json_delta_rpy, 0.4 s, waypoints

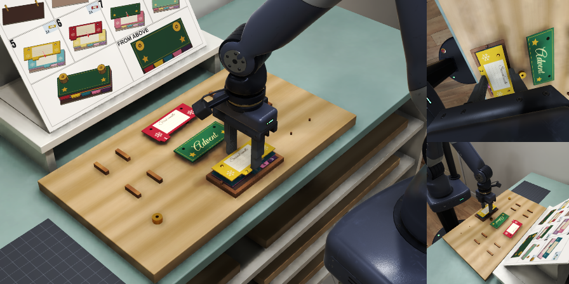R 389 159 65, 1 0 -100, 98 21 1, 49. Camera -330 701 843, 64 -43 -64, -57 -82 -2

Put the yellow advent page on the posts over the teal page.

{"arm": {"position": {"x": 0.5, "y": -0.4, "z": -8.7}, "grip": 0.39}}
